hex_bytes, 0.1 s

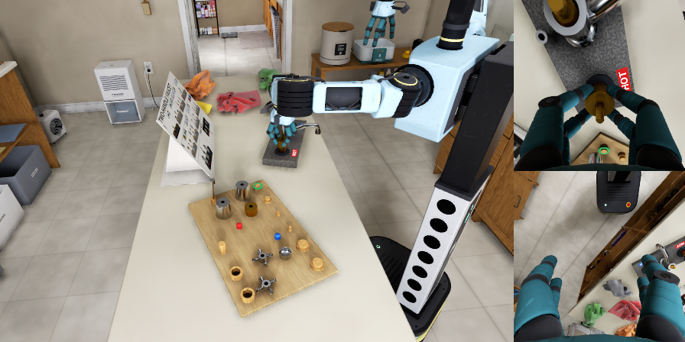R 451 398 1336, 0 100 0, -70 0 -71, 112, tips 19 -66 131, 19 66 131, -19 66 131, -19 -66 131. L 69 683 1083, 0 100 0, 86 0 -51, 16, tips 19 17 131, 19 -16 131, -19 -16 130, -19 16 130. Base. Camera 767, -2 61 80, 100 4 0

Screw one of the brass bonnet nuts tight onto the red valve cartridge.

8008008008008008000008008008008008008008008008008008008008008008007E77F856AFBC800800800800800800800800800800800800800800800
